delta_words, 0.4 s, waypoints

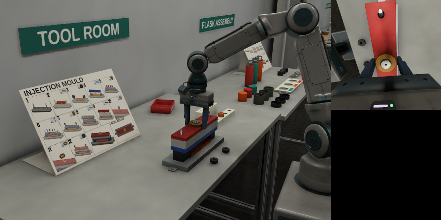R 110 451 1176, 0 100 -1, -85 1 53, 57. Base. Camera 566, 0 32 95, 100 0 0

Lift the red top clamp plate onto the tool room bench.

R up 19 tipaway 0 close 10 B500500500
